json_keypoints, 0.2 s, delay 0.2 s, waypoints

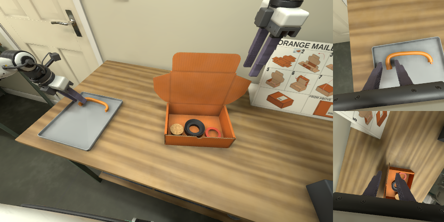R 586 -203 1052, 0 0 -100, -100 -10 0, 44. L 555 497 837, 33 -8 -94, -14 -99 3, 40. Base. Head 9 49. Camera 148 12 1296, 65 10 -75, 15 -99 0
{"right": {"points": [585.5, -202.9, 1172.2, 617.7, -199.8, 1052.3, 554.0, -206.0, 1052.1]}, "left": {"points": [515.6, 506.9, 949.7, 550.8, 467.5, 837.9, 559.4, 527.1, 835.8]}, "base": [0.0, 0.0, 0.000], "head": [0.149, 0.851]}

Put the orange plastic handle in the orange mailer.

{"right": {"points": [585.0, -204.3, 1172.9, 617.7, -200.1, 1053.1, 554.0, -207.0, 1052.6]}, "left": {"points": [515.0, 506.0, 937.8, 550.9, 467.4, 825.8, 558.6, 527.0, 823.9]}, "base": [0.4, 0.1, 0.000], "head": [0.148, 0.850]}
